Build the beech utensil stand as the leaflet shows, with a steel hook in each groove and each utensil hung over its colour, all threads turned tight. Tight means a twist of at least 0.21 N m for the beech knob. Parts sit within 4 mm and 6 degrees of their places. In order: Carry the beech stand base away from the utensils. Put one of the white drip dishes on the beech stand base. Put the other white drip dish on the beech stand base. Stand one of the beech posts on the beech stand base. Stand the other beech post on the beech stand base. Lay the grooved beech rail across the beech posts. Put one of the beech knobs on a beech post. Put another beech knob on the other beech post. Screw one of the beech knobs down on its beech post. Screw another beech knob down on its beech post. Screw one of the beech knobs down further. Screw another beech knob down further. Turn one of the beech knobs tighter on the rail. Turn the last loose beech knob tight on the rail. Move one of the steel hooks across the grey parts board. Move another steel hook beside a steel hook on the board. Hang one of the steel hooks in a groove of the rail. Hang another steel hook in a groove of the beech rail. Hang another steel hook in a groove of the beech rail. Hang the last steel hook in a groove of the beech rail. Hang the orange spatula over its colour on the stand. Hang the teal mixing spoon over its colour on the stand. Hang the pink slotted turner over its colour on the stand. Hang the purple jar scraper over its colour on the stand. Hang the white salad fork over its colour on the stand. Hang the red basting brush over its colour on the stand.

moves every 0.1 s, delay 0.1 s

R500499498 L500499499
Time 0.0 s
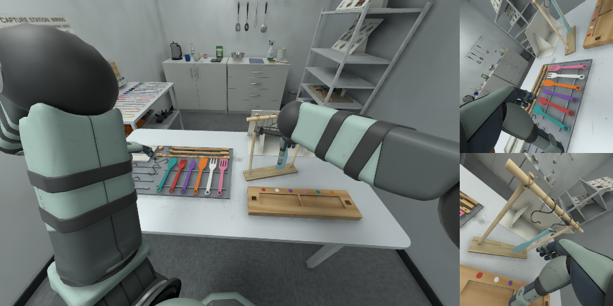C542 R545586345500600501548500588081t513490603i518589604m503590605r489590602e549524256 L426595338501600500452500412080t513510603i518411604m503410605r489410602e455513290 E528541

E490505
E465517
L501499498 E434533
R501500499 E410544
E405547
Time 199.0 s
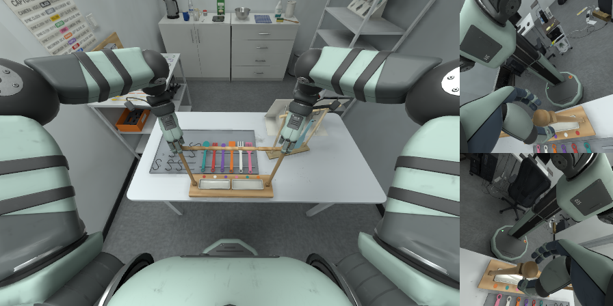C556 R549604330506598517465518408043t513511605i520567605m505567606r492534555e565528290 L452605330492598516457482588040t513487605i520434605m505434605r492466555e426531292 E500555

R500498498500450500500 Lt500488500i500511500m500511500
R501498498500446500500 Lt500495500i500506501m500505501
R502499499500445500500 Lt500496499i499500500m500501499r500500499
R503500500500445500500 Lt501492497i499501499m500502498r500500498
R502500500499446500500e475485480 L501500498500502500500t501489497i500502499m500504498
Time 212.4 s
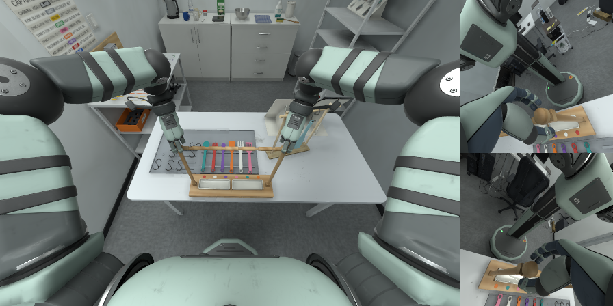C556 R550604330509599515451517415042t513512605i520566605m506567605r491534551e573531290 L452605331492598516456483588043t513489605i520433605m505433605r492466555e426531292 E500555

Rr500500504
hold
hold
hold
R500500498500484500500 L499498499t500496500i500504500m500504500
R501500498500468500500e457484500 L499497499500501500500t500493500i500507500m500507500
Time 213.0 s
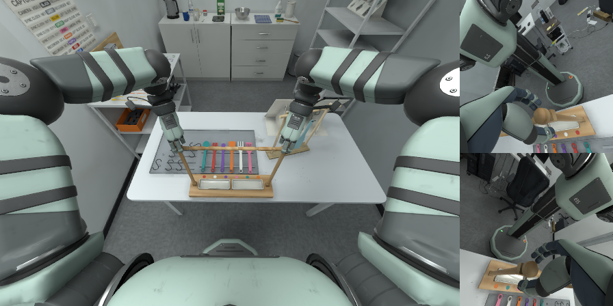C556 R550604330508599515453517413043t512511605i520567605m506567606r491534555e570530290 L452605331492599515456483588043t513489605i520433605m505433605r492466555e426531292 E500555

R500499498500456500500 Lt500489500i500510500m500510500
R501498498500449500500 L498500498t500488500i500511500m500511500
R501498499500446500500 Lt500490500i500505500m500505500
R502499500500446500500 Lt500501500i500506500m500501500
R502499500499446501500 Lt500496499i499501500m500503499
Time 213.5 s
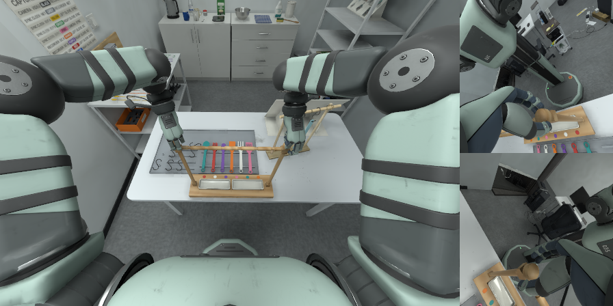C556 R550604330494598516536517408043t512511605i520567605m506567606r491534555e547521285 L452605331493599515457483589023t513479605i520444606m505443606r492466555e427531292 E500555

R502499500499446501500 L501500498500503500500t501492498i499504499m500505498r500500498
R501500500500445501500 L501500499500516500500t501488497m500506498
R501500500500445501500 L500499499501532500500t501490498m500504499r500500497
R501500500500446500500 L501498499501545500500m500504499
R501499500500446500500 L501499498501553500500t499492498r500500498
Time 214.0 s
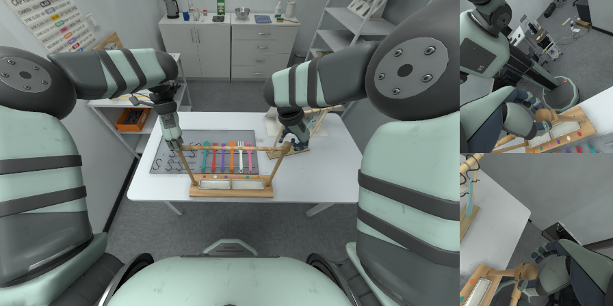C556 R550604331483598503597517481043t512511605i520567605m506567606r491534555e540512274 L452605331498598517487483598022t514479605i520444606m505444606r492466553e441526291 E500555

R500499500500446501500 L500498499501556501500r500500498
R499499499499446501500 L499498500500557501500r500500498
R498499499500446501500e515490484 L499499500500557500500t498491498m500505498r500500498
R498500500500445501500 L499499500500557500500i499505499r500500498
R498499499500446500500 L499499500500556500500t499489497m500506498r500500498e515482475
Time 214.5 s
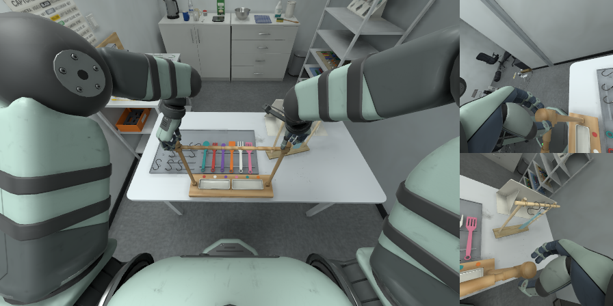C556 R549604331488598487568518571043t512511605i520567605m506567606r491534555e546506263 L451605331514598511577483561022t513478605i520444606m505444606r492466550e457517281 E500555

R498499499500446500500 L500499501500556500500r500499498
R498500498500446501500 L501498500501556500500t499488497
R498500498500446501500 L501499500501556500500t499489497i500505498
R498499498500445500500 L501499500500557500500r500499499
R498499498500445500500 L500499500500557500500
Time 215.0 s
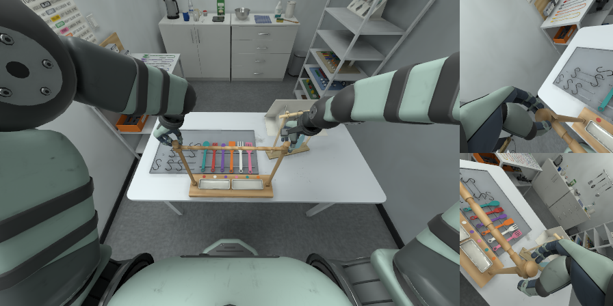C556 R549604331504598483477518596043t512511605i520567605m506567606r491534555e565506262 L452605332516599494592483465021t513478605i520445605m505443606r492465548e457509268 E500555

R498500498500445500500e519512514 L500499500500556499500t499491498i499504499
R498500498500445500500 L500499500500557499500t499490497
R499499498500445500500 L500499500500557500500t498491497
R499499497500446501500 L500499499500557500500t498489497
R500500497500445501500 L500499498500557500500t498492498i500503499m500505498
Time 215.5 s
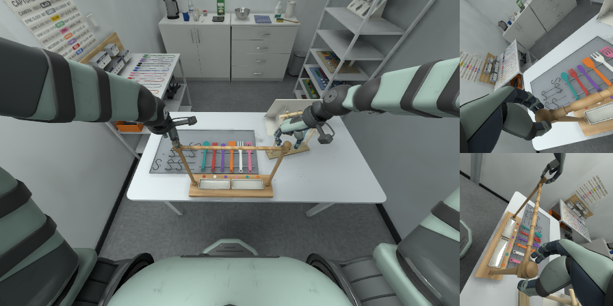C556 R549604330517598494407518531043t512511605i520567605m506567606r491534555e572512271 L452605332503598482516482403022t513478604i520445605m505444606r492464547e441505263 E500555

R500500497500446500500 L500499498501557500500
R500499497500446500500 L500500497501557500500
R500499497500446500500 L499500497500557500500
R501500498500446501500 L499499497500557500500
R502500498500446501500 L500499497500557500500
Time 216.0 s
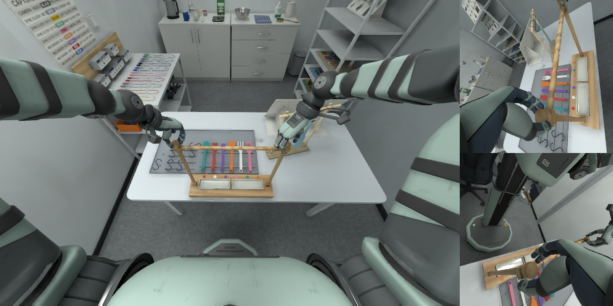C556 R549604330514598511424518438043t512511605i520567605m506567606r491534555e563519282 L452605331487599489424483437022t512479604i520445605m505443605r492464547e426510268 E500555

R503500498500446500500 L500499497500557501500
R502501499500447500500 L499499497500557501500
R502501499500453500500 L499499497500557500500
R501500498500461501500 L499499497500557500500
R501499498500477501500 L499499497500556500500
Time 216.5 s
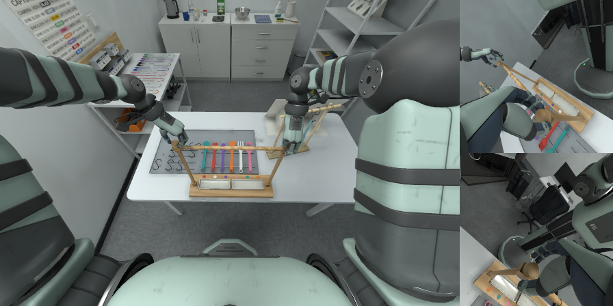C556 R550604330500598517504517402043t512511605i520567605m506567606r491534555e542522286 L452605331484599506408483534022t512479604i520445605m505444605r492464547e431517280 E500555

L500499497500557500500
L501499498500557501500
L501498498500556501500
L500498498500549500500
R500500498 L499498499500541500500
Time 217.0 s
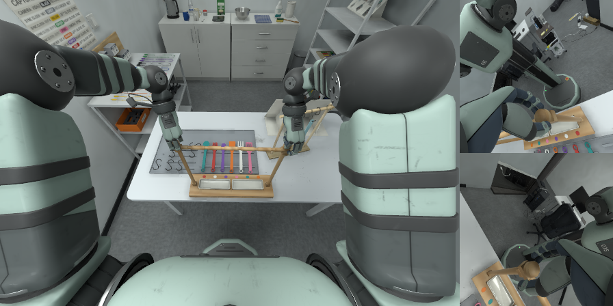C556 R550604330497599517517517403043t512511605i520567605m506567606r491534555e539523286 L452605331497599517482483597022t512479604i520445605m505444605r492464547e449521286 E500555

L499498499500524500500
hold
Lt499491498
Lt500490497i499504499m500506498
Lt500488497
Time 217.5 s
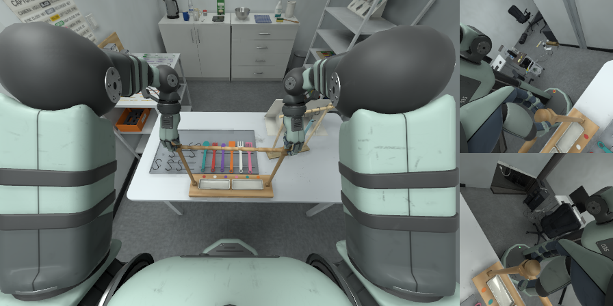C556 R550604330497599517517517403043t512511605i520567605m506567606r491534555e539523286 L452605331502599517510483598022t512479604i520445605m505444605r492464547e455522287 E500555

hold
L500499498t499492499i500503500m500505499
Lt500496499i500501500m500502499
Lt500500499i500500499m500501500
Lt500500499i500499500m500499500
Lt500501500i500499500
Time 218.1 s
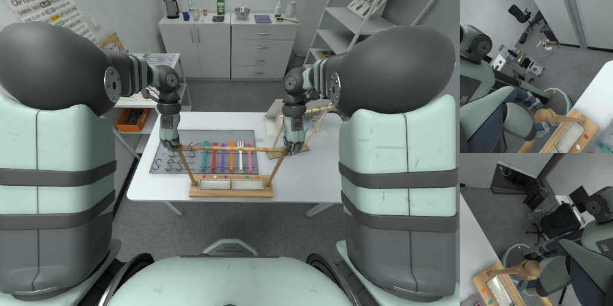C556 R550604330497599517517517403043t512511605i520567605m506567606r491534555e539523286 L452605331502599517510483598023t513480604i520444605m505443606r492464547e455522287 E500555

Lm500499499
Lt500501500i500498500m500499499
Lt500504500i500495500m500495500
Lt500508500i500491500m500492500r500501504
Li500492500m500492500r500502505
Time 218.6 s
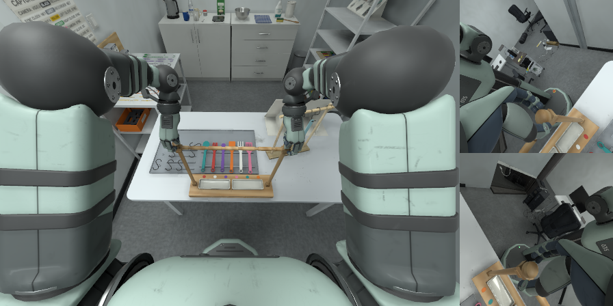C556 R550604330497599517517517403043t512511605i520567605m506567606r491534555e539523286 L452605331502599517510483598032t512483604i520439605m505438605r492464548e455522287 E500555

Li500494500r500502506
Lr500501505
hold
hold
hold
hold
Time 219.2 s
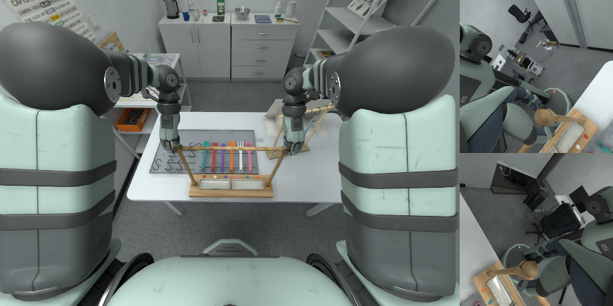C556 R550604330497599517517517403043t512511605i520567605m506567606r491534555e539523286 L452605331502599517510483598042t512488604i520433605m505433605r492466555e455522287 E500555

hold
L499499499
hold
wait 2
R500500499t500504500i500496500m500496500 L500500498501485500500
R500501499t500507500i500493500m500492500 L501500498501468500500
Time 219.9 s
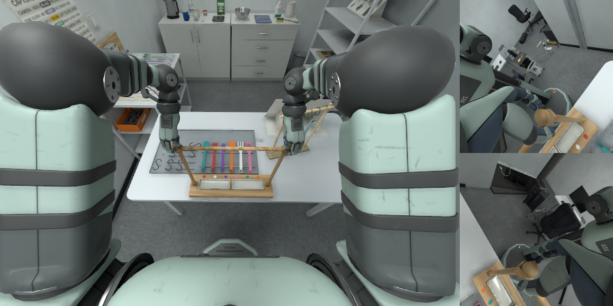C556 R550604330497599517517517403042t512512605i520567605m506566606r491534555e539523286 L451605331501598517503483598042t512488604i520433605m505433605r492466555e453522287 E500555

R499501499500499499500t500511500i500490500m500490500 L500500498500455500500
Rt500512500i500489500m500489500 L500499498500449500500
Rt500508500i500494500m500494500 L501499498500447499500
Rt500500499i500494500m500499500 L502499499501446500500e465493486
Rt500505498i499499499m500497498 L502499499500447500500
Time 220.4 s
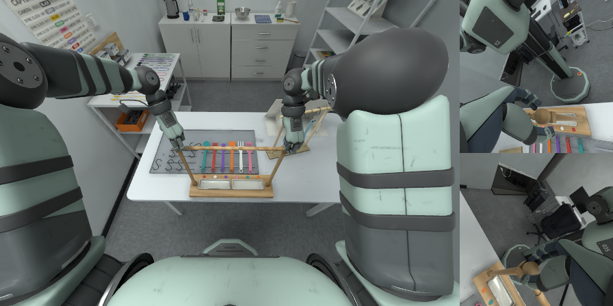C556 R550605330498599517518517403024t513520605i520556606m506557606r491534555e539523286 L452604331487598511424483562042t512488604i520433605m505433605r492466555e434518282 E500555

R502500498501503501500t501510497i499497499m500495498r500500499 L502499499500447500500
R501500498501516500500t501513497i499497499m499494498r500500498 L502499500500446500500
R500499498500532500500t501510498m499495498 L502499501500446500500
R500499498500545500500r500500498 L502499500500447500500
R500500498500552500500r500500498 L502499500501446500500
